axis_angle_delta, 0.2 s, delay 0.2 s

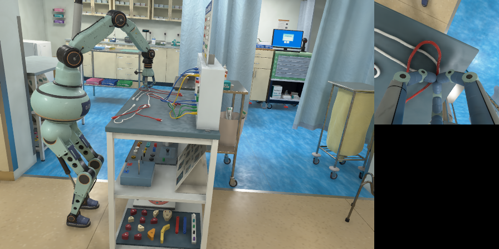R 388 389 878, 1 1 -100, 15 99 1, 1, tips 0 -10 134, 7 5 133, -6 5 133. Base. Camera 658 -1708 1336, 2 94 -33, 100 0 7

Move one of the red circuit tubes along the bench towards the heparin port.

gripper: 0.6; thumb: 0.0 -0.5 0.2; index: 0.6 0.2 0.4; middle: -0.6 0.2 0.4
